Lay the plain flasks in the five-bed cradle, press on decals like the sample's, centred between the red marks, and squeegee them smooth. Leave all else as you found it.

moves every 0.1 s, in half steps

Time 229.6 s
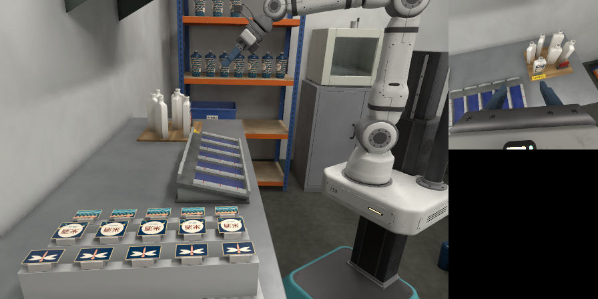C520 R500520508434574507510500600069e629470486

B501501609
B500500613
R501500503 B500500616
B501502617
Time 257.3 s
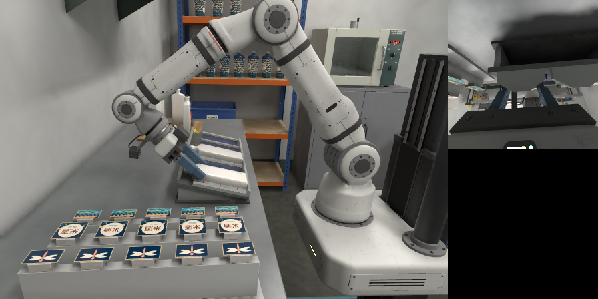C520 R488578421572569500500501600058e525489426

hold
hold
hold
hold
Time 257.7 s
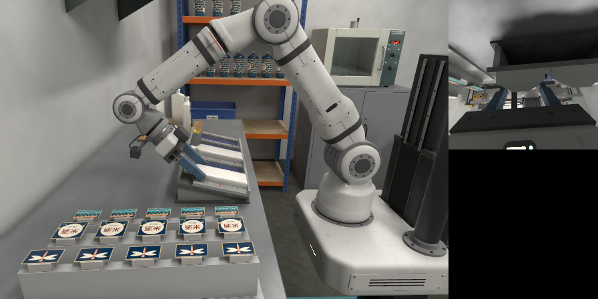C520 R488578421572569499500501600066e525489426

R500494500
R502486499
R507474502501500502500
R512462507500500506500
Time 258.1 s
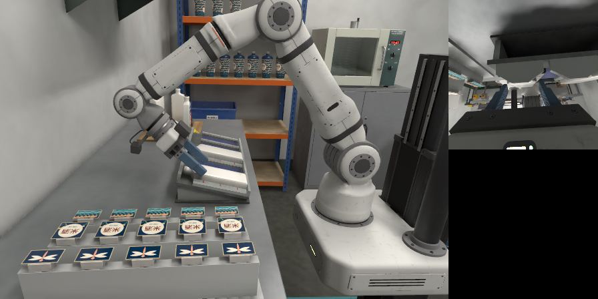C520 R489574422571570500500501600066e527488426

R518458518501500516503
R521460531500500529500
R524468539498498538500
R522476540499498546500
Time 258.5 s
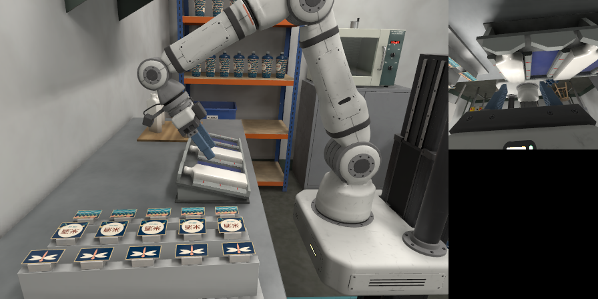C520 R494566428553585500499501600069e543479429

R514484535500498550500
R511486530500498552500
R505488526500498550500
R504488522499500548500
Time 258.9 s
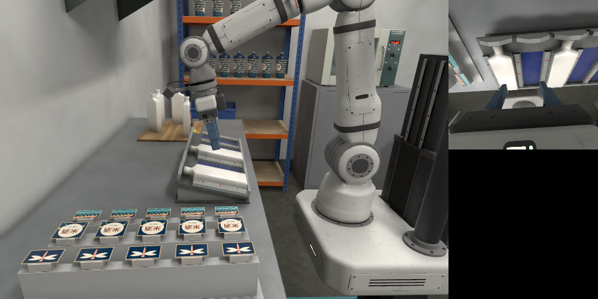C520 R496564435518598500497501600069e568471431

R503488518501500539500
R504490513501498527500
R500496508500498515500
R499498502500500506500
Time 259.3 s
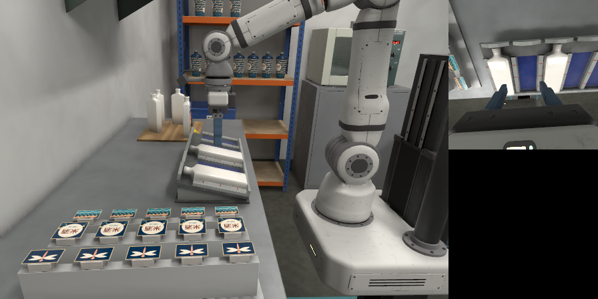C520 R496562437500600500496500600069e582470430

R500500500
hold
hold
R500496500
R500488500e498488501
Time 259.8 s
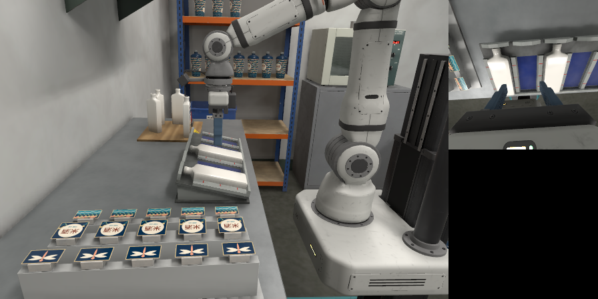C520 R497562437500600500497500600069e582470430

R500476500e498474501
R500464500e498462501
R500456500e500458500
R500446500e502456499
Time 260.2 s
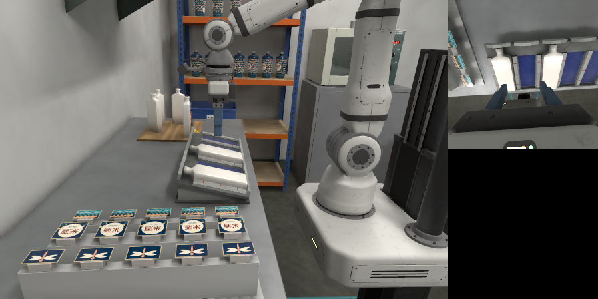C520 R497556437500600500497500600069e582463430

R500448500e502456499
R500454500e500456500
R500456500e500458500
R500460500e500458500
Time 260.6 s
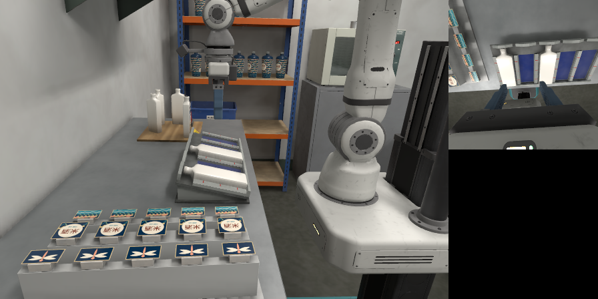C520 R496544437500600500497500600069e583454430

R500460500e498458501
R500460500e498458501
R500456500e500458500
R500456500e500458500
